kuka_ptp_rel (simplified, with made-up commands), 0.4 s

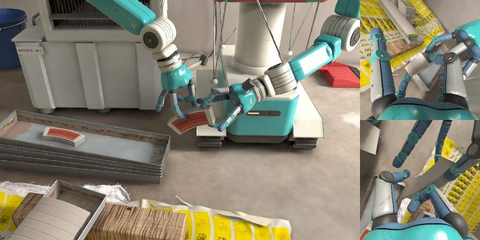R joints 61 74 -74 117 61 -40 87, 422 -249 299, 10 36 -93, 92 -39 -6, 56, tips 0 -35 123, -17 0 79, 0 34 123, -96 0 108. L joints 40 -7 -36 69 -123 26 -69, 453 -199 305, 31 -89 -34, -1 -36 93, 43, tips 0 27 122, 86 0 117, 0 -29 122, -86 0 117. Torso joints 24. Camera 1181 -248 767, -83 -3 -55, -3 100 0

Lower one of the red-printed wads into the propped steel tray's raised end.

R: GRIP(39.5)
R: SET_thumb({thumb_x 0.0, thumb_y 9.2, thumb_z 3.1})
R: SET_middle({middle_x 0.0, middle_y -8.4, middle_z 0.9})
L: GRIP(28.1)
